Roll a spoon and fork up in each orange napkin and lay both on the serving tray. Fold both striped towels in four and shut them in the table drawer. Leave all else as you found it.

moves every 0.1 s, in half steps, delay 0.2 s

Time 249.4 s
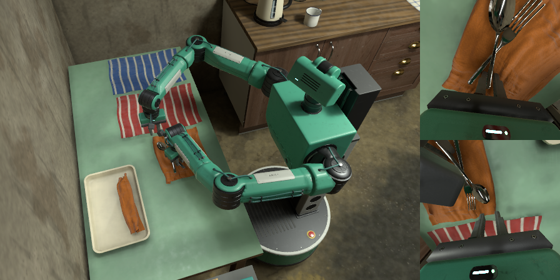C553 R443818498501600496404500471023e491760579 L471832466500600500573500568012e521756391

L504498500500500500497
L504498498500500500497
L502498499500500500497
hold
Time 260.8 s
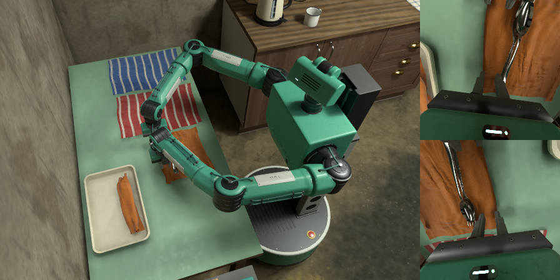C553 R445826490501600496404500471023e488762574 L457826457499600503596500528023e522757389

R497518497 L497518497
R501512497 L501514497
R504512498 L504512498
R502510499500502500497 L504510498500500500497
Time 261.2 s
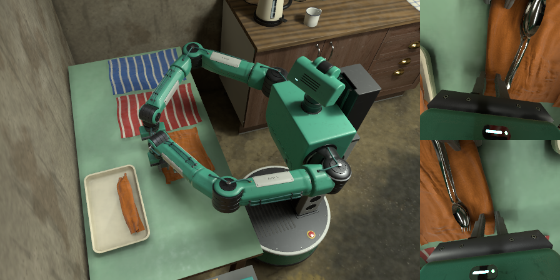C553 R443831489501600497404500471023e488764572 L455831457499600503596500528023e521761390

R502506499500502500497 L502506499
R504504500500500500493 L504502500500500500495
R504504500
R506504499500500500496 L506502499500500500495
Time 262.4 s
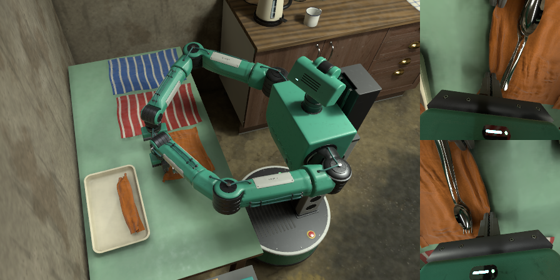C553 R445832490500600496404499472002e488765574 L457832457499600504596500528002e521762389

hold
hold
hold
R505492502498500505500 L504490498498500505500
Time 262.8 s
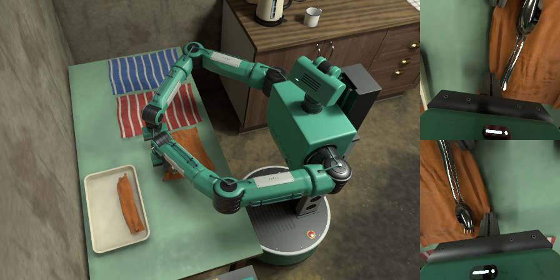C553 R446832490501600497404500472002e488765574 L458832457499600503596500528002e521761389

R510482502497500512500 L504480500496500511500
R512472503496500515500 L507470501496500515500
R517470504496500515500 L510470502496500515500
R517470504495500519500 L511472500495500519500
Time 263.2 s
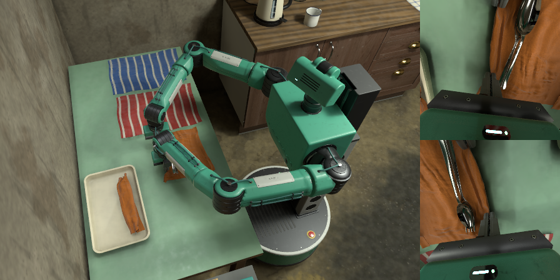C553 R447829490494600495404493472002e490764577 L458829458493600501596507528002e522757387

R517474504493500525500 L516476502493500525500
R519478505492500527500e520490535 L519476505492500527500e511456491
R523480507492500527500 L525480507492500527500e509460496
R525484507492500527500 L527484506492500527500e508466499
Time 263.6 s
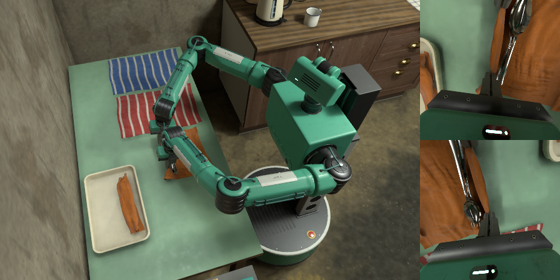C553 R450824491478597490407476473002e494762584 L461824459476597497593524527002e524750385

R527490506492500527500 L527492506492500527500
R527496506492500527500 L527496506492500527500
R527498508492500527500 L529498507492500526500
R529500507492498527500 L528500505492500526500
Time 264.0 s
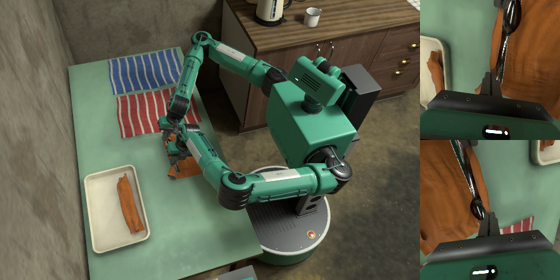C553 R455822493459590485413457475002e498762591 L466822460457590492587543525002e526743385

R529504507493500525500 L528506505491498524500
R527508506493500523500 L527508506493498523500
R522508506493500523500 L525508507493500523500
R520508506495500518500 L521508504495500518500
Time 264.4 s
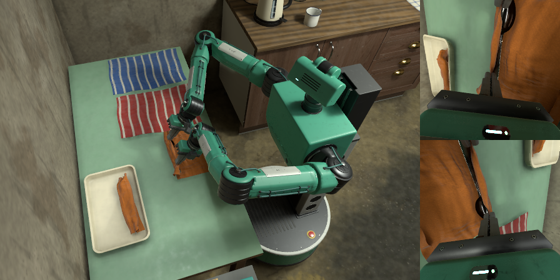C553 R461824495444580480423441477002e502766597 L471823462442580487577559523002e525740388

R519508505497500512500 L519510505497500512500
R517510504498500510500 L517510504498500510500
R514508502498500510500 L514510502497500508500e495502518
R510504502 L509504500498500505500
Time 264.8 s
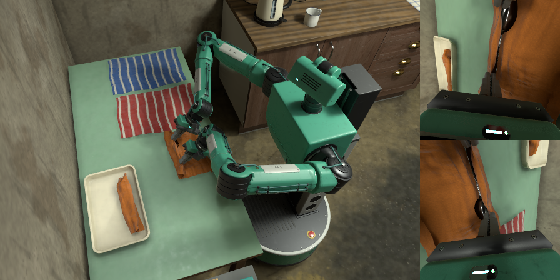C553 R464826496436574478429432479002e504769599 L475826463434573485571568521002e524740391

hold
hold
hold
R509496500 L509498500
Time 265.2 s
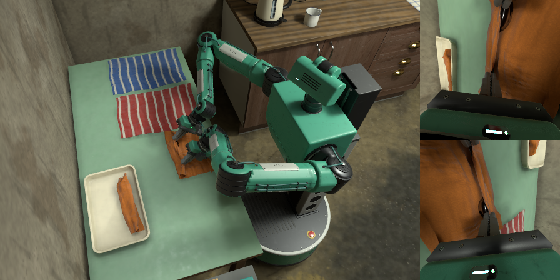C553 R465827496434572477431431480002e505770600 L476826463432572484569570520002e524740393

R517494504 L516496502
R519494505 L519496503
R518496505 L517496504
R517500504 L517500504
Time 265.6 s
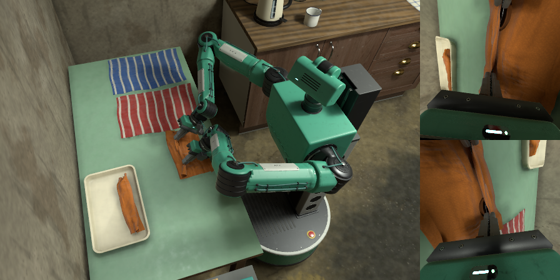C553 R468826497434572477431430480002e506770601 L478826464432572484569570520002e524740393

R516502502 L515502504
R514504502 L514504502
R515506504 L514506502
R515506504 L516506502
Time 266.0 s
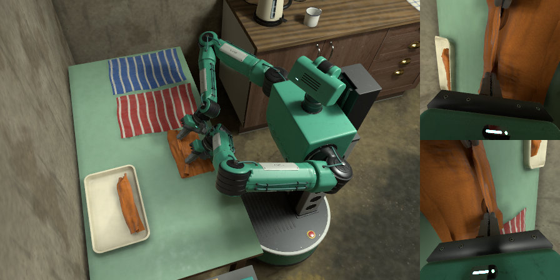C553 R470827498434572477431431480002e507771602 L480827465432572484569569520002e524740394

R514506502 L514506502
Re498498496
R504500500
L504498498
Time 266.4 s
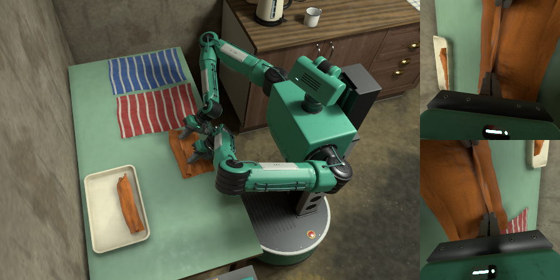C553 R473828499434572477431431480002e507771602 L483828466432572484569570520002e523741395

hold
R502498499501500502510 L502498499500500500510
R500498500501500502507 L502498499500500500507
R499496498500500500500 L501498497500500500504
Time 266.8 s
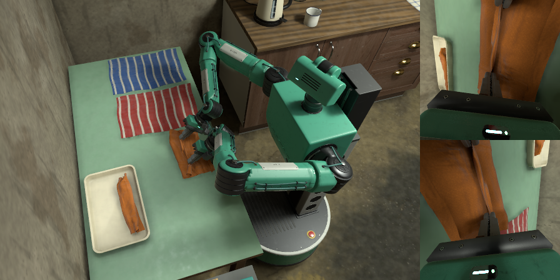C553 R473828499434572477431430480011e507771602 L483828466432572484569569520010e523741395

R499496498500500500506 L499496498
R501496497500500500507
R507492501 L507492501
R514486502 L514486502
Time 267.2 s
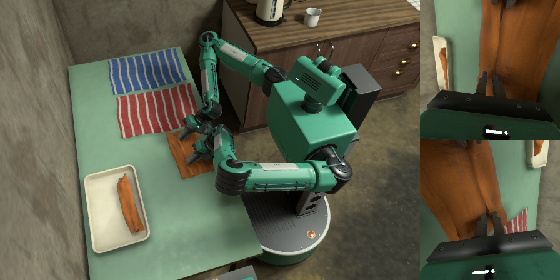C553 R472828499434572477431430480015e507771602 L482828465432572484569569520014e523741395

R519480505 L519482505
R521480504 L521480504
R521482504 L519482505e504486509
R517484504 L517484504
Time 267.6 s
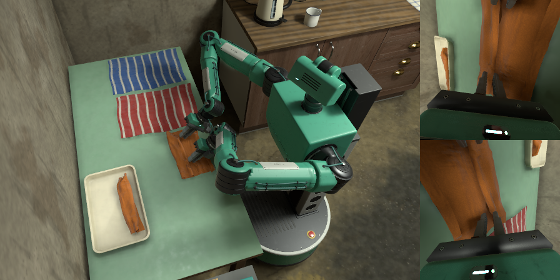C553 R475825500434572477431430480015e508770603 L485825466432572484569569520014e524739395

R510488502 L512490501
hold
L502498499
hold
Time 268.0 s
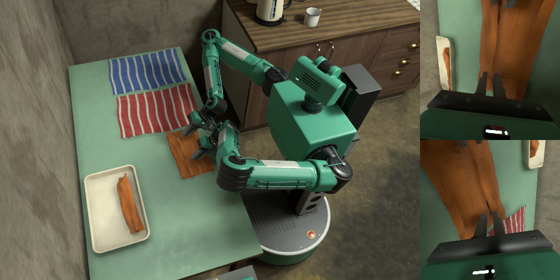C553 R477823500434572477431430480015e509769604 L488823467432572484569569520014e525737396

R504498498
hold
R506498499500500496500 L507498501501500497503
R512496503503500488500 L515496504503500488500
R519494505506500480503 L524494505506500480500
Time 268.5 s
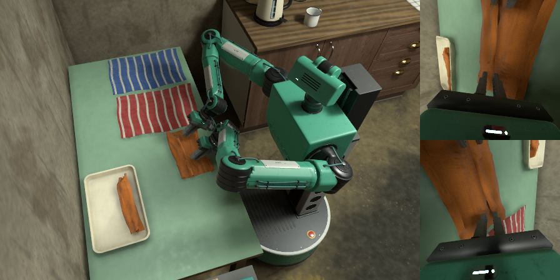C553 R478823500434572477431431480015e509769604 L488823467433572484569569520015e524737396

R522494506508500474500 L527494506508500474500
R524496505509500472500e496478495 L529494507509500472500
R525496507509500470500e496476491 L530494509509500470500
R525494507509500472500 L529494507508500473500e503508481
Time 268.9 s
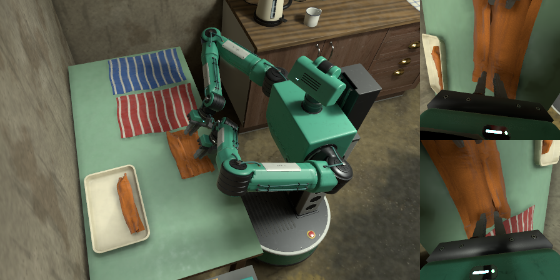C553 R482822502448584481420445476018e509766604 L493822469446584488580555524017e525738391

R524494505507500475500 L526496508507500475500e500508485
R521498504506500478500 L523498507507500477500e499510487
R519504505506500480500 L519504505506500480500e498520486
R517506504507500477500 L519506503507500477500e497524484
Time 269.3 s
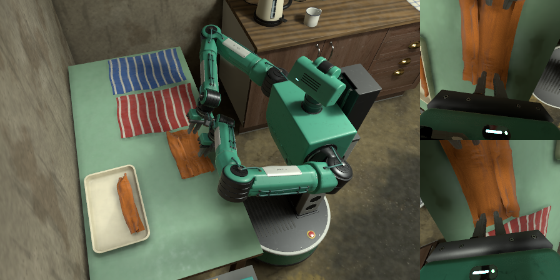C553 R486822503465593486411462474018e508762603 L498822471463593493589537526017e526740388

R519510505508500473500 L519510505508500474500
R519512505509500472500 L519512505509500472500
R522512506509500470500 L520512506509500470500
R519510505509500472500 L519510505508500473500
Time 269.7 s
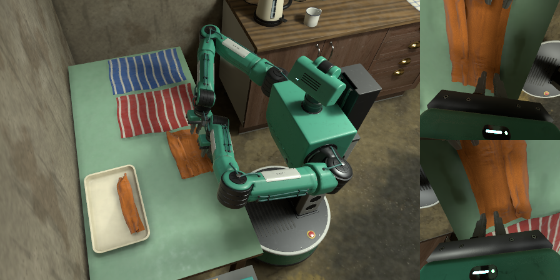C553 R490824504483598491406481472018e506761601 L501824472481598498594519528017e525745384

R518510505507500475500 L519508505507500475500
R514506502505500482500 L514504502505500482500
L509502500
R504498500
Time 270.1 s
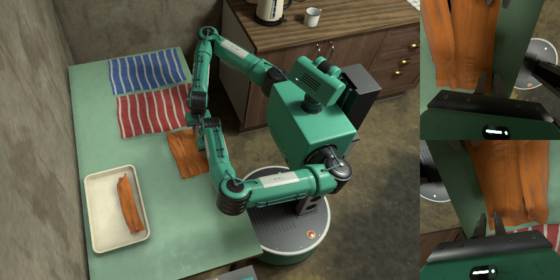C553 R493827505500600496404499472018e504762599 L505826473498600503596501528017e524752382

hold
hold
R499506498 L499506498500500500503
R497516497500500500503 L497516497
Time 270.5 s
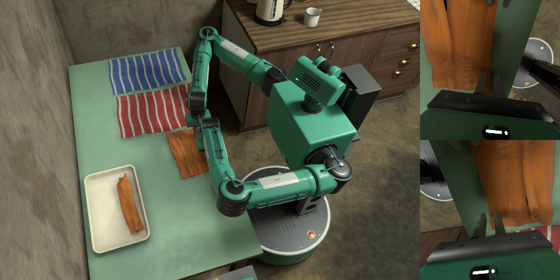C553 R493826506501600497404500472018e504762599 L505826473499600503596500528017e524752382

R497520497 L497520497
R498518496 L497518497
R499512498 L499514498
R502510499 L502510499
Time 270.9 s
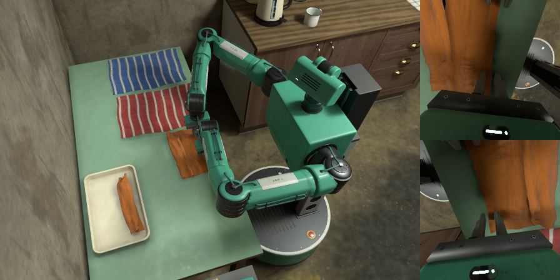C553 R492830505501600497404500471021e503764598 L504830472499600503596500528020e524754382

R502508499 L502508499
R502506499501500502496 L502508499501500502497
R501504497 Le500498500
R501502497500500500494 L499500498500500500494
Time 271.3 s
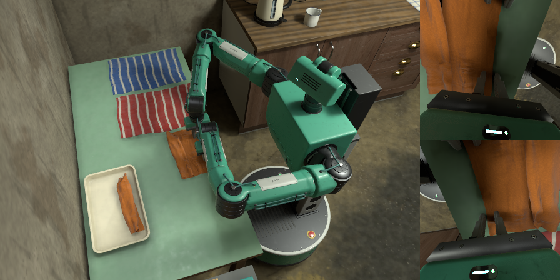C553 R492832505501600497404500472017e503764598 L504833472499600503596500528017e524756382

R499502498
R497502499500500500497 L497500499500500500497
R497502499 L497500497
R497502499500500500497 L497500497500500500497
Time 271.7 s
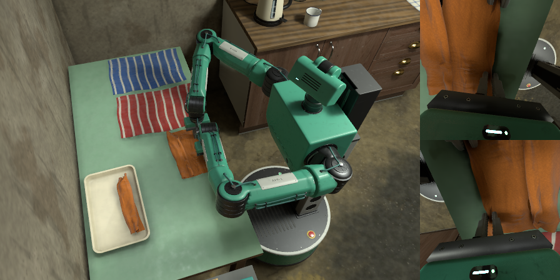C553 R492832505500600497404499471006e503764598 L503833472499600503596500528008e524755383

R497502499 L497500497
R497502499 L497502497500500500497
R497502499
R497502499502500499497 L498500496
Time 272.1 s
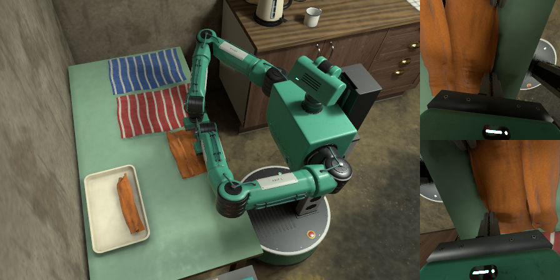C553 R491832505501600496404500471002e503764598 L502833472499600503596500528002e524755383

hold
hold
hold
R495482498 L496480495
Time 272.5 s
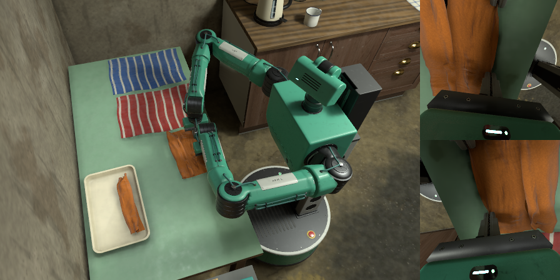C553 R490832504501600497404500471002e502764597 L502833472499600503596500528002e524755383

R488462497 L488460492
R484450494 L481450491
R482450493 L479452492
R476454491 L476454491
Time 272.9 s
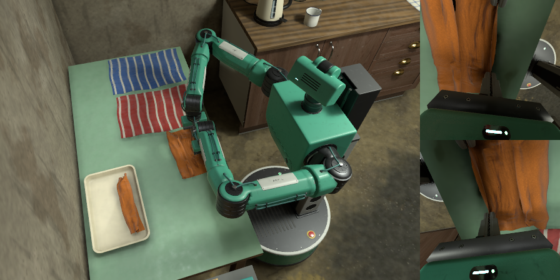C553 R488826504501600497404500471002e502762597 L499826471499600503596500528002e524753382

R471458489 L471458489e504478500
R466464487 L466464487
R464468487 L463470486
R459476485e486484478 L458476484
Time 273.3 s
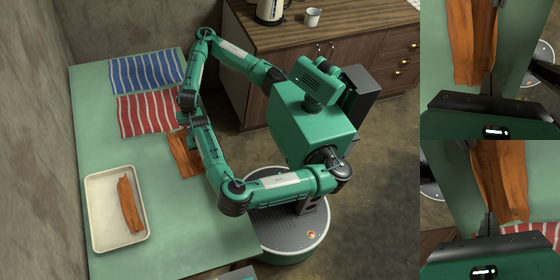C553 R482818502501600497404500471002e501759594 L493818469499600503596500528002e525748381

R456482484 L455482483
R453490483 L453490483
R453496483 L453496483
R452506486 L453506483
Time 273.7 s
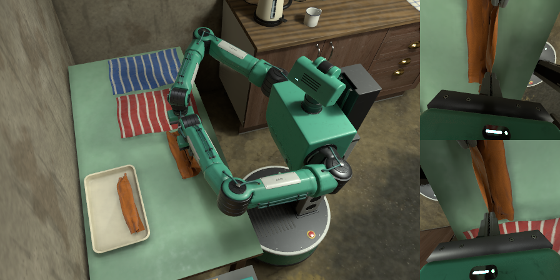C553 R472814499501600497404500471002e498757589 L483814466499600503596500528002e525749381

R454512485 L453512483e494510511
R456518484 L456520484
R459522485 L459520485
R464524487 L463526486
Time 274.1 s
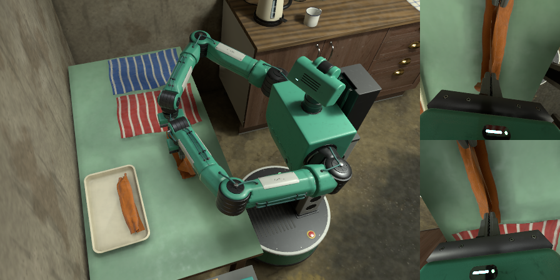C553 R462817495502600497404501471002e494758584 L473817463499600503596500528002e524751383

R467524489 L466526487501500502500
R472524491 L473526488
R476526491e489506481 L476524491
R482522493 L482522493
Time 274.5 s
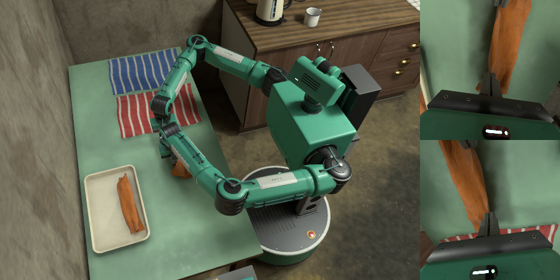C553 R455822493501600497404500471002e491761580 L465822460499600504596500528002e523756385

R484518494 L486520493
R489520494 L489518494
R491518495 L491518495
R497510497 L497512497
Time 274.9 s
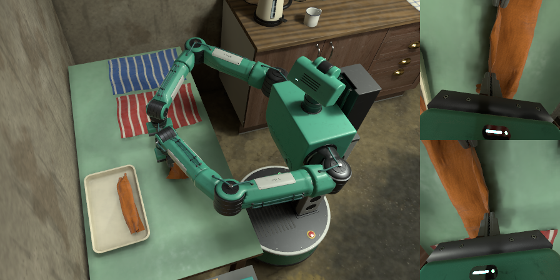C553 R451827492501600497404500471002e490762577 L462827459499600504596500528002e522759386

hold
hold
hold
hold
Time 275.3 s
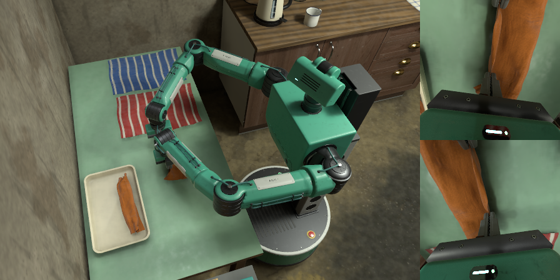C553 R450829491501600497404500471002e490763577 L461829459499600503596500528002e522760387

hold
R495500498 L497500497
R489502496 L491502495
R487504495 L489504494
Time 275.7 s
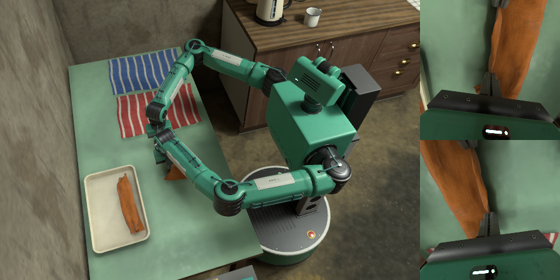C553 R450829491501600497404500471002e489763576 L461829459499600503596500528002e522760387

R486504493 L486504493
R486504493 L487504495e497502512
R489502494501500502510 L491504495500500500510
R495500498501500502507 L496500495500500500507
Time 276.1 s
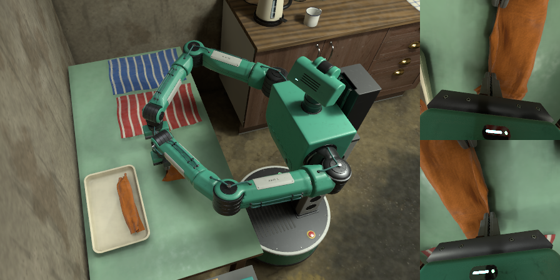C553 R446830490501600497404500471002e488764574 L457830458499600504596500528002e521761388

R497500499 L499500498
hold
hold
hold
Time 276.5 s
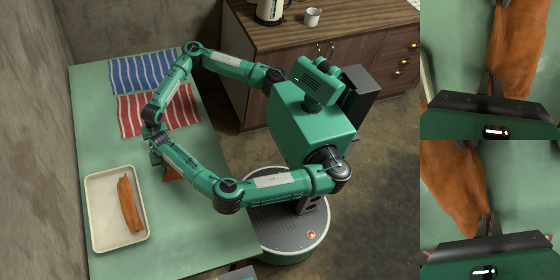C553 R445831490501600497404500471008e488764573 L456831457499600504596500528008e521761389

hold
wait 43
R504498498500500500508 L504498498500500500508
L502498499
R502498499
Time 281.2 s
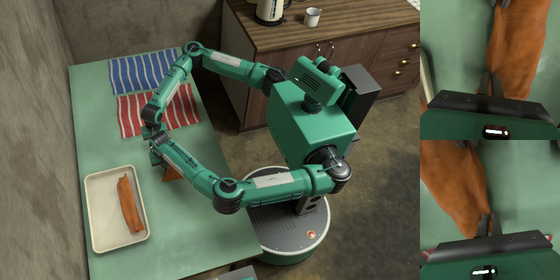C553 R445831490501600497404500471008e488764573 L456831457499600504596500528008e521761389

L502498499
R499498498 L501498497
R491498495 L491498495
R483496492 L482496493
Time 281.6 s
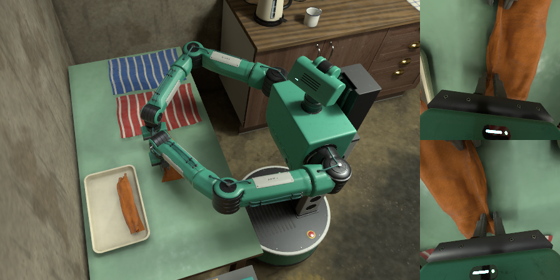C553 R445831490501600497404500471016e488764573 L456831457499600503596500528016e521762389

R476496491 L476496491501500502503
R479496492 L478496490
R487496495 L489496494
hold
